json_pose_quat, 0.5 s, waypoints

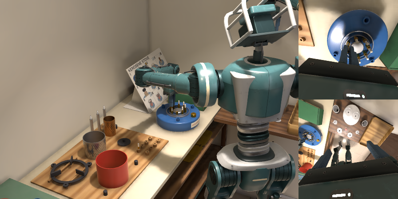R 524 -243 517, 0 0 -100, 0 -100 0, 110. L 516 257 126, 0 1 -100, 73 -68 -1, 7. Base. Camera -1281 575 1101, 88 -9 -46, -12 -99 -3
{"right": {"position": [0.524, -0.243, 0.517], "rotation": [0.000, -1.000, 0.000, 0.000], "gripper": 0.110}, "left": {"position": [0.516, 0.257, 0.126], "rotation": [0.006, -0.917, -0.398, 0.000], "gripper": 0.007}, "base": [0.000, 0.000, 0.000]}

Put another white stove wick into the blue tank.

{"left": {"position": [0.515, 0.257, 0.106], "gripper": 0.006}}
